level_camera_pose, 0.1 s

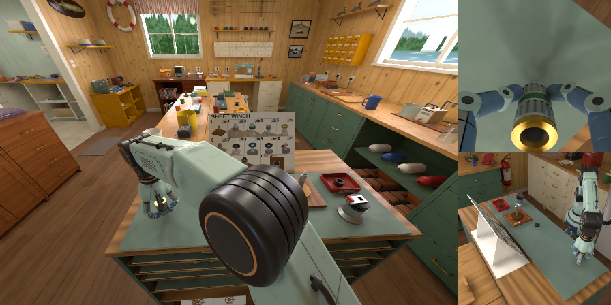R -234 470 333, -1 100 1, -100 -1 -6, 31, tips 0 -24 146, 20 12 146, -20 11 146. Base. Head -2 34. Camera 523, 0 57 82, 100 0 0
R442618333499600501400499494031t500500500i500500500m500500500 B500500500 E500500

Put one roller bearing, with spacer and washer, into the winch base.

R442608333499600501400499494016t500509496i489492494m511494495
